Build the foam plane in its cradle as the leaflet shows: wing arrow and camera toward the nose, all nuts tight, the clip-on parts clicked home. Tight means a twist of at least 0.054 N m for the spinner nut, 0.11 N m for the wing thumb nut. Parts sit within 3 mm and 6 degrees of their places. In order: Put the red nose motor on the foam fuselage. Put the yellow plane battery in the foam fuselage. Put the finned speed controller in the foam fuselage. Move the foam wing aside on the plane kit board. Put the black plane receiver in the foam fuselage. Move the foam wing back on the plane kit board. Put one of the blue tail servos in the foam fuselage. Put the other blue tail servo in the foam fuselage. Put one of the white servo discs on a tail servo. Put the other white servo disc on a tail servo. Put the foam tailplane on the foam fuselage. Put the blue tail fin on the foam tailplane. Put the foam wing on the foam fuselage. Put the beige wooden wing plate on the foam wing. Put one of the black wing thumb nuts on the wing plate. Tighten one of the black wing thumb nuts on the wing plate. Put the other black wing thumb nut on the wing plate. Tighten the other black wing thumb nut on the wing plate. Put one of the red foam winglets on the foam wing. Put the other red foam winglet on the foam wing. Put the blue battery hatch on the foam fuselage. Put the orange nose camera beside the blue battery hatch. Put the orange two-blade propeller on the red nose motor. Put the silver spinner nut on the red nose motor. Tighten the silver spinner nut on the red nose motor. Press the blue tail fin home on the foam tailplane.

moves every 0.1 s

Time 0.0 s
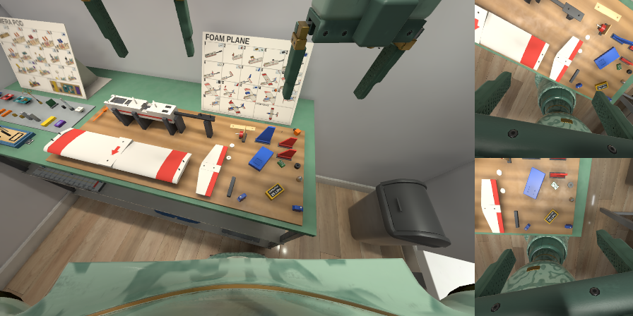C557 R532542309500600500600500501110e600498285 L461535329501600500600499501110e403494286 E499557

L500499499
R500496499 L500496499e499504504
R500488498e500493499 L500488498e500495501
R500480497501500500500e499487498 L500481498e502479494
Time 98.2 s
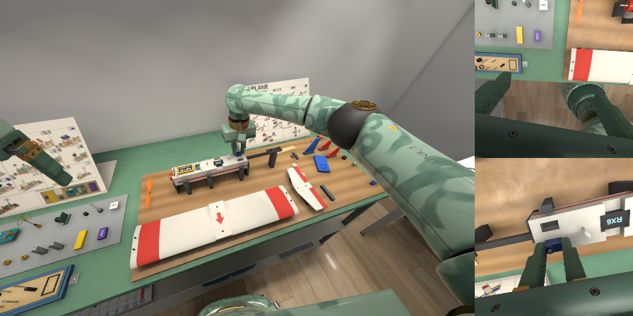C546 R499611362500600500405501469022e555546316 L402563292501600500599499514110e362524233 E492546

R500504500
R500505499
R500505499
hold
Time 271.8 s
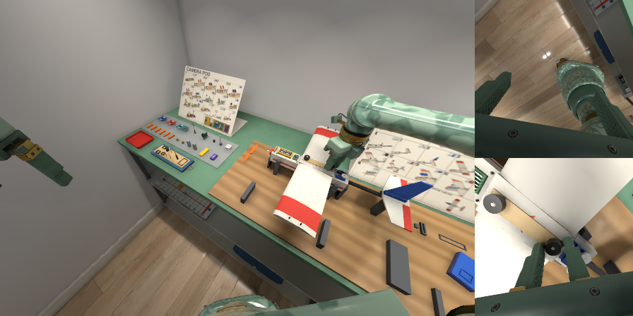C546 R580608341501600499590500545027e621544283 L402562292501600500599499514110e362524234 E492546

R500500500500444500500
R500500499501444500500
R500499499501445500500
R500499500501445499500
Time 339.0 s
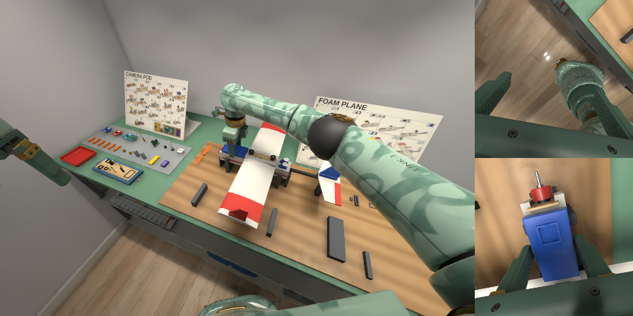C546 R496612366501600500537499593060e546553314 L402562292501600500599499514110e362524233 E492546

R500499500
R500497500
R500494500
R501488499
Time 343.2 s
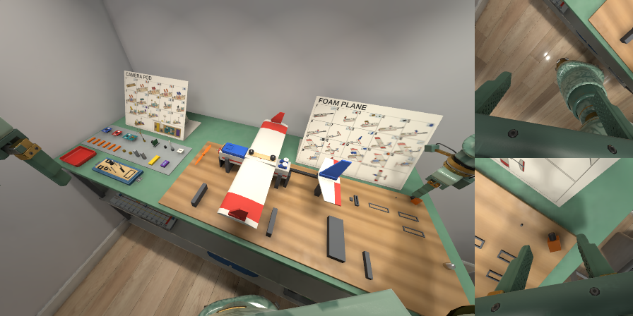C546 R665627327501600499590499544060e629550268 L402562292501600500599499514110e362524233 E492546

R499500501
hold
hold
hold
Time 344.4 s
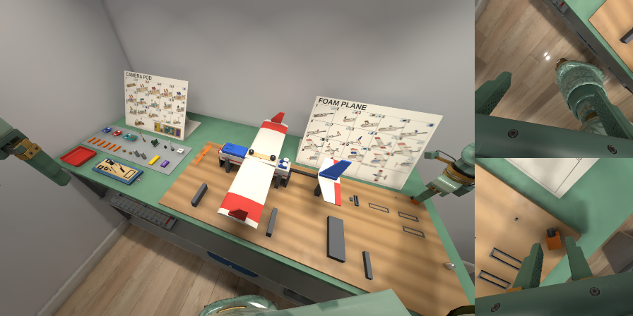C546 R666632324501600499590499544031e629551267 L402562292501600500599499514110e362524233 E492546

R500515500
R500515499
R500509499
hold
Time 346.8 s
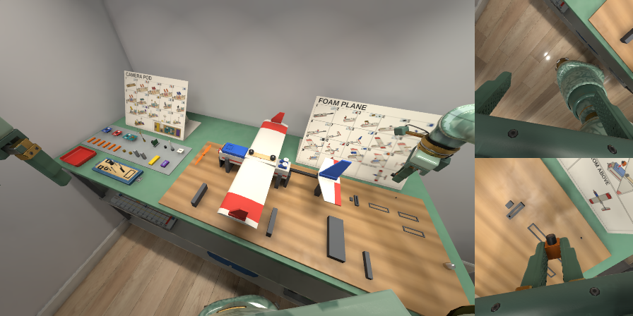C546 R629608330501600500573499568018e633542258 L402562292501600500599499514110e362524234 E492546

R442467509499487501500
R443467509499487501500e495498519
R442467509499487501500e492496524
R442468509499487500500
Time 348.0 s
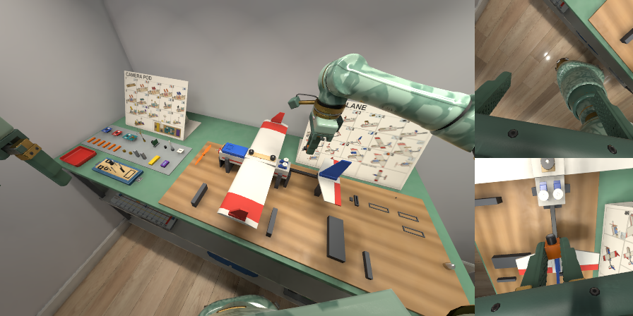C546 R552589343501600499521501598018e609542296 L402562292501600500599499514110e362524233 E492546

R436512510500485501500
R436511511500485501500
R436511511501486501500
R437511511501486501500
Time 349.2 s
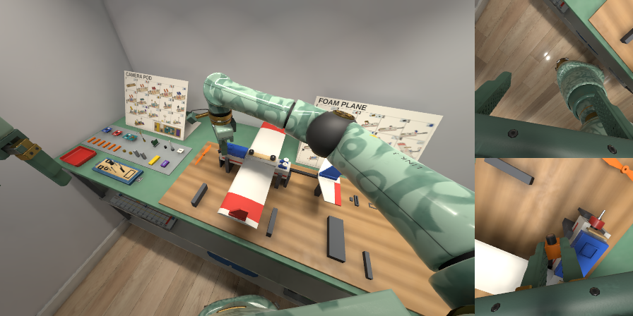C546 R485602354501600499468502595018e545551314 L402562292501600500599499514110e362524233 E492546

hold
hold
R501500500
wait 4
R501499499
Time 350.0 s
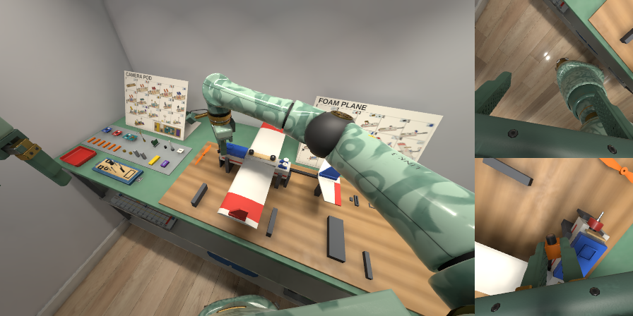C546 R485602355501600499469501595018e544551314 L402562292501600500599499514110e362524233 E492546

hold
hold
hold
B501502498
B502507493
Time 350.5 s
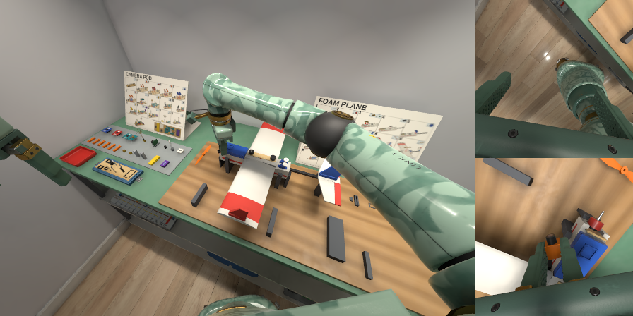C546 R485602355501600499469501595018e544551314 L402562292501600500599499514110e362524234 E492546

B503515485
B504523476
B506531468
B509538460
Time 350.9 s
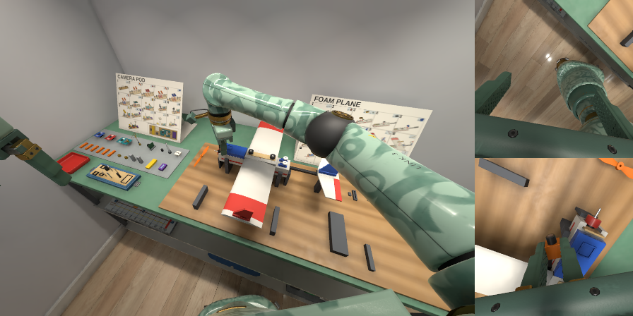C546 R485602355501600499469501595018e544551315 L402562292501600500599499514110e362524234 E492546

B511545454
B511550449
B513554443
B514557440
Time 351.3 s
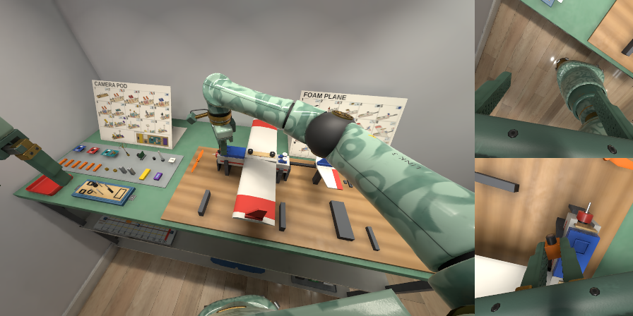C546 R485602355501600499469501595018e544551315 L402562292501600500599499514110e362524234 E492546

B515560437
B515562436
B515562436
B515560438
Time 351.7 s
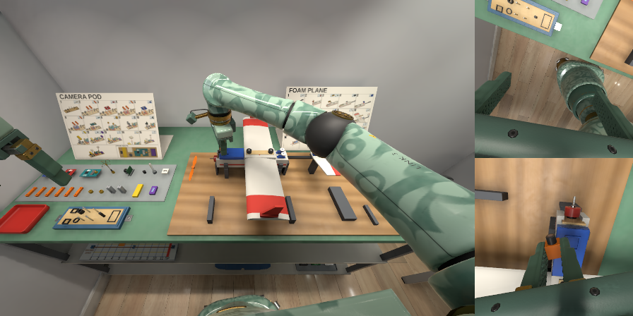C546 R485602355501600499469501595018e544551315 L402562292501600500599499514110e362524234 E492546

R501500500 B514558440
B513555442
B512551447
B511546453
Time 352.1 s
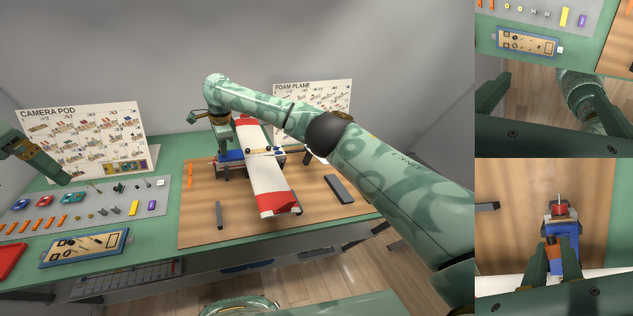C546 R485602355501600499469501595018e544551314 L402562292501600500599499514110e362524234 E492546

B509540459
B507533466
B505525474
B503517482
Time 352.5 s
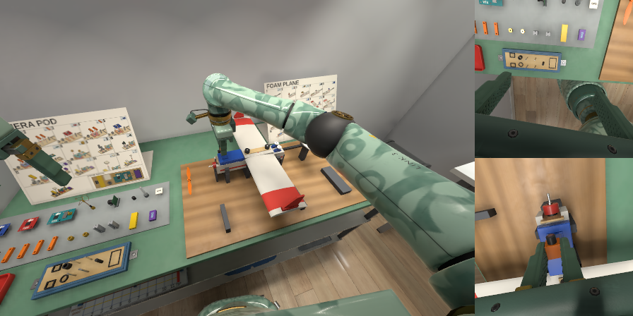C546 R485602355501600499469501595018e544551314 L402562292501600500599499514110e362524233 E492546

B502509490
hold
hold
hold
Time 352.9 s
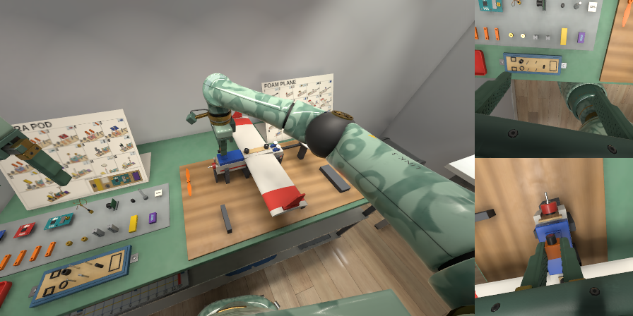C546 R485602355501600499469501595018e544551314 L402562292501600500599499514110e362524233 E492546

hold
hold
hold
hold
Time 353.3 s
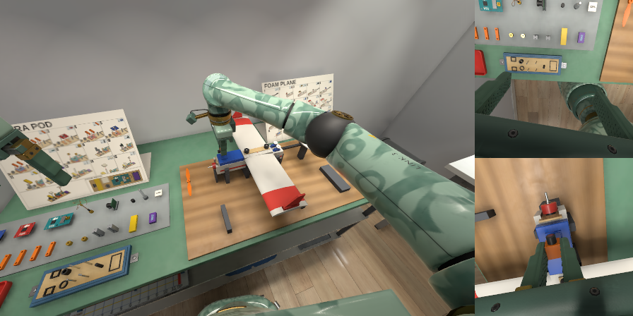C546 R485602355501600499469501595018e544551314 L402562292501600500599499514110e362524233 E492546

R501502500
R501505500501500501500
R502508500
R502509500
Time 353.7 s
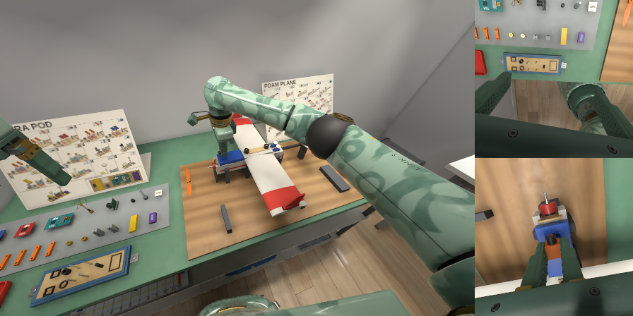C546 R485604355500600500468500595018e545552314 L402562292501600500599499514110e362524233 E492546

R501510500500500501500
R500509500
hold
R501501500
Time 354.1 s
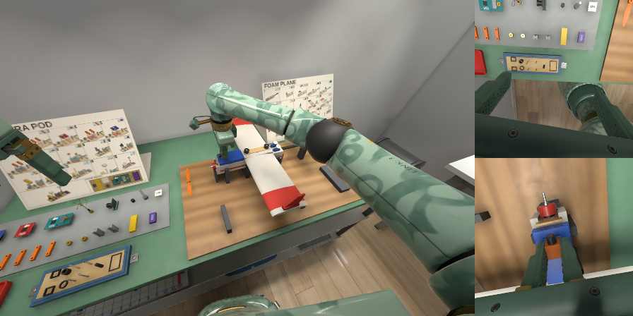C546 R485607355499600500468500595018e545554314 L402562292501600500599499514110e362524234 E492546

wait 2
R501503500
R501505500
R501508500
R501510500
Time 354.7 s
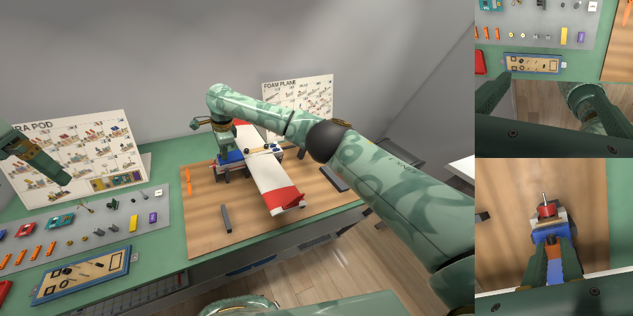C546 R485608355499600500468500595018e545555314 L402562292501600500599499514110e362524234 E492546

R502510500
R502509500
R502505500
R502500500
R502497500
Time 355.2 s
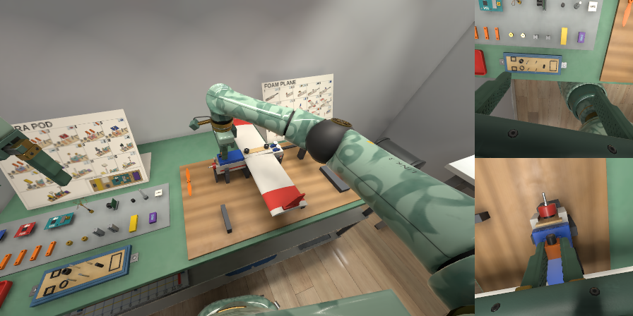C546 R485608355499600500468500595018e546555314 L402562292501600500599499514110e362524234 E492546

R502495500
R502495500
hold
R501498500
hold
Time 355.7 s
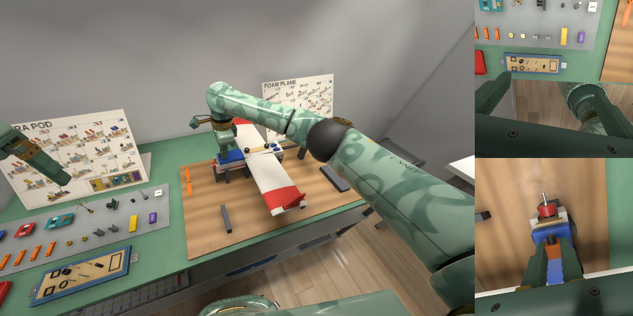C546 R486607355499600500468500595018e546554314 L402562292501600500599499514110e362524233 E492546

hold
hold
R501500500
R501501500
R502502500
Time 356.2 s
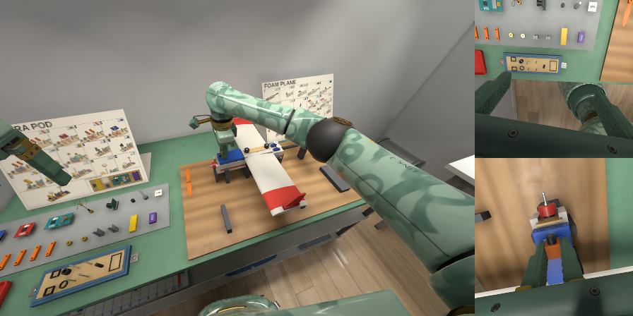C546 R485607355499600500468500595018e546554314 L402562292501600500599499514110e362524233 E492546

hold
hold
hold
R502500501500500500510
hold
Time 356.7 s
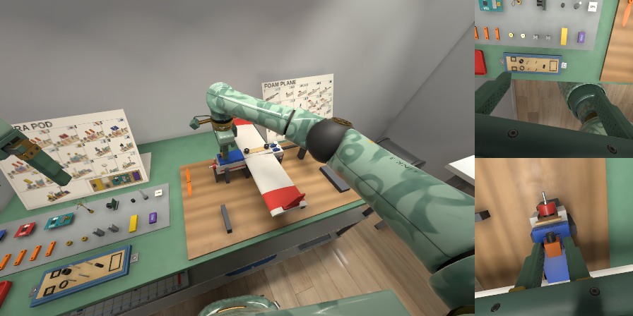C546 R486607355500600500468500595028e546554314 L402562292501600500599499514110e362524233 E492546

hold
hold
R499498499
R500495499
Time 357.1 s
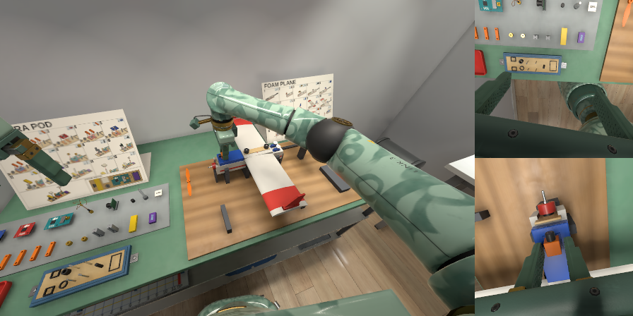C546 R486607355499600500468500595028e546554314 L402562292501600500599499514110e362524233 E492546

R501491499
R502486499
R507482496500501500500
R516479493
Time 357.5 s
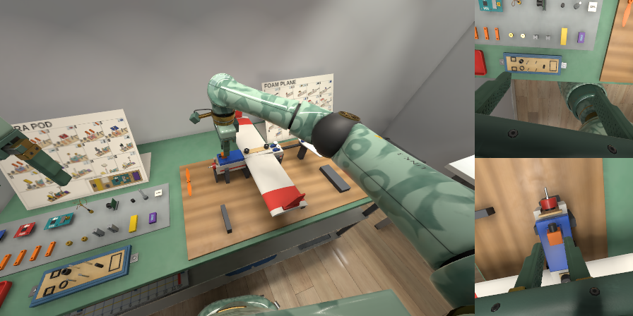C546 R488601354499600500469500595028e548551315 L402562292501600500599499514110e362524233 E492546

R529478489500501500500
R540479484500502500500
R549480481500503499500
R554481479499503499500
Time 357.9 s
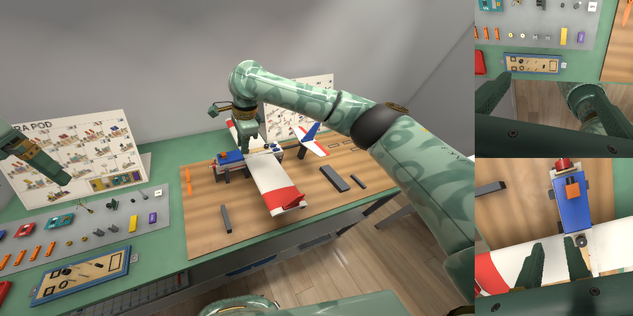C546 R505592348499600502472498596028e566547315 L402562292501600500599499514110e362524233 E492546

R556480478
R557480478499502499500
R557480478499503499500
R557481478498503499500
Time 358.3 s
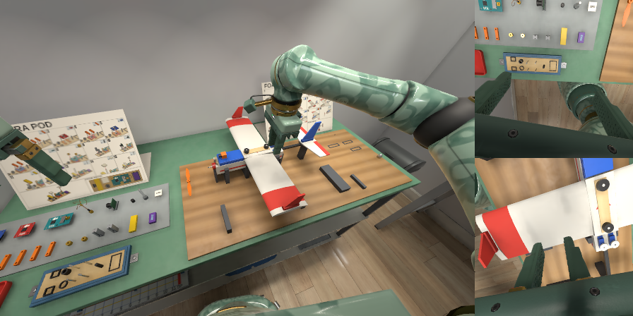C546 R529583339500600502476498597028e590541309 L402562292501600500599499514110e362524233 E492546

R557481477498503499500
R557481478499503499500
R557481478499503499500
R556481478499503499500
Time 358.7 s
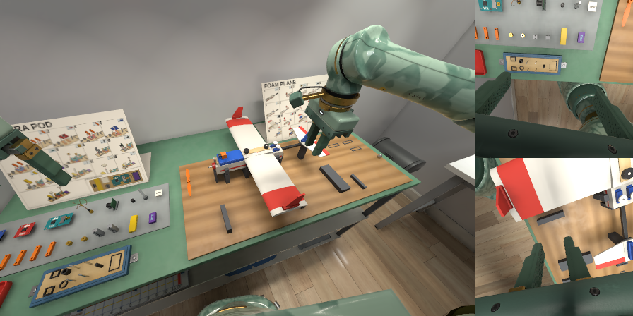C546 R552575330500600501480499598028e611536295 L402562292501600500599499514110e362524233 E492546

R556481478499503499500
R557480478499503499500
R554481479499502499500
R547484481499502499500
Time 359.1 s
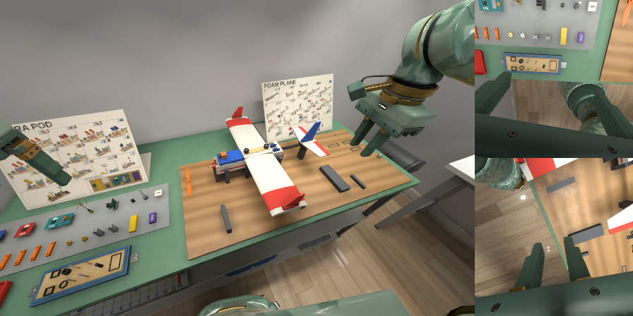C546 R572568322500600501484499599028e625534277 L402562292501600500599499514110e362524233 E492546

R536488486499502499500
R525492490
R515495494
hold
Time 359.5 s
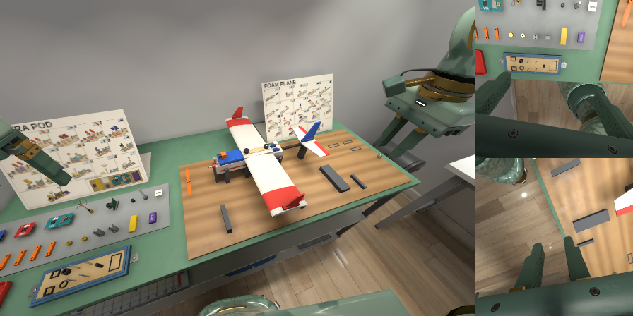C546 R584564317501600500485500599028e629534267 L402562292501600500599499514110e362524233 E492546

hold
R500500500
hold
L501501501500502500460
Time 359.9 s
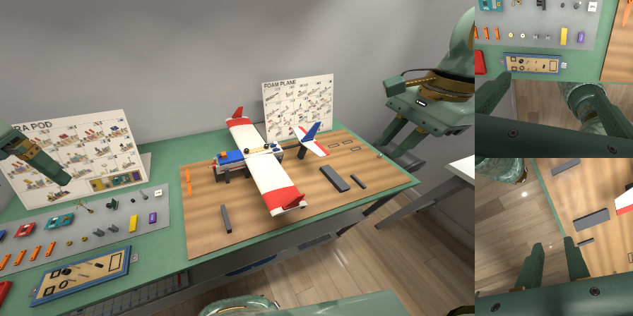C546 R584564317501600500485500599028e630534267 L402562292501600500599499514110e362524233 E492546

L503505505501507501460
L507511511503514501460
L511517516504522502460
L515523521505530503465
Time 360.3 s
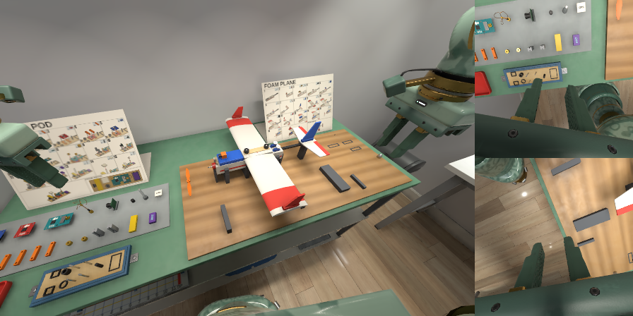C546 R584564317501600500485500599028e630534267 L405568297499600504599501490026e362524237 E492546

L518528526505536504500
L520530528506540505500
L521531527506541506500
L522531525506540507500
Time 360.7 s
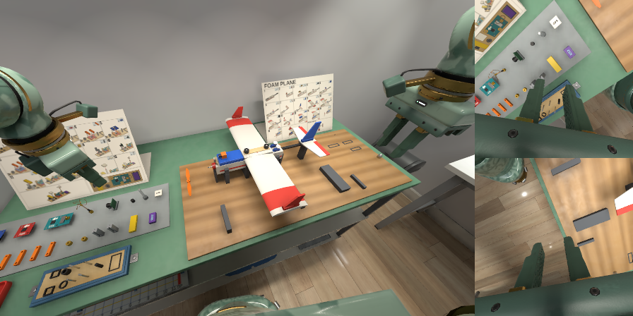C546 R584564317501600500485500599028e629534267 L414581309495599513578511438026e365528249 E492546

L522531525506540508500
L521530526506541509500
L521530526505540510500e512517526
L521530526505540511500e516516527
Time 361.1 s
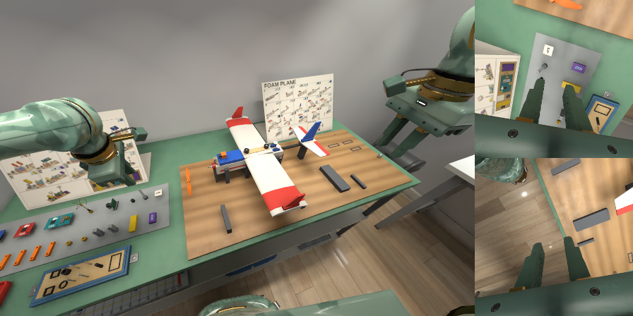C546 R584564317501600500485500599028e630534267 L422594320492597523529524407026e370535260 E492546

L522530527505539512500
L521530527504539513500
L521531527504539514500
L521531528504539515500
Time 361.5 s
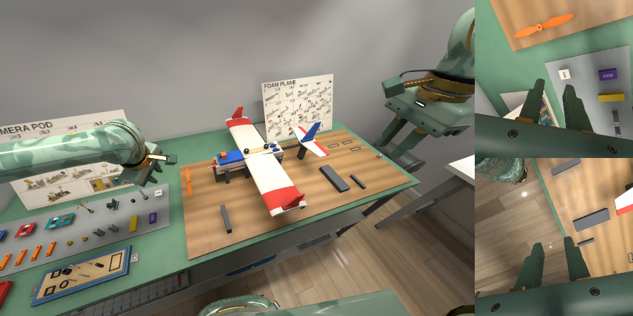C546 R584565317501600500485500599028e629534267 L431607332489594532469528409026e378544271 E492546

L521531528503538516500
L521530527503538517500
L521530527503537518500
L519528525503534518500
